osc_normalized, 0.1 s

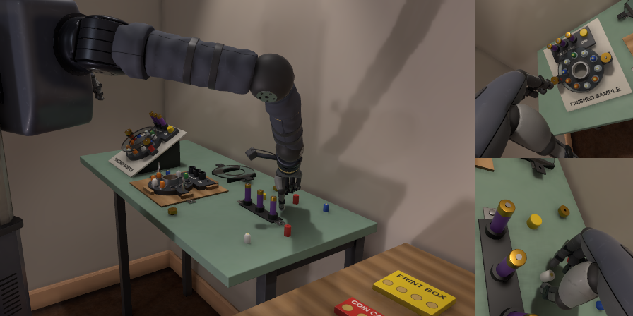R 537 -403 25, 0 0 -100, 91 42 0, 15, tips 15 26 124, 15 68 125, 6 43 74, -10 40 66, -22 39 60. L 461 315 273, 1 0 -100, -99 17 -1, 96, tips 15 12 123, 21 -106 124, 4 -106 125, -13 -107 122, -28 -104 102. Base. Camera -576 -920 526, 82 49 -29, 52 -86 1

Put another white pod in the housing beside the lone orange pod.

[0.000, 0.000, 0.000, 0.000, 0.000, 0.000, 0.69, 0.000, 0.000, 0.000, 0.000, 0.000, 0.000, 0.000, 0.000, 0.000, 0.000, 0.000, 0.000, 0.000, 0.000, 0.000, 0.000, 0.000, 0.000, 0.000, 0.000, 0.000, -1.00, 0.000, 0.000, 0.000, 0.000, 0.000, 0.000, 0.000, 0.000, 0.000, 0.000, 0.000, 0.000, 0.000, 0.000, 0.000, 0.000, 0.000, 0.000]
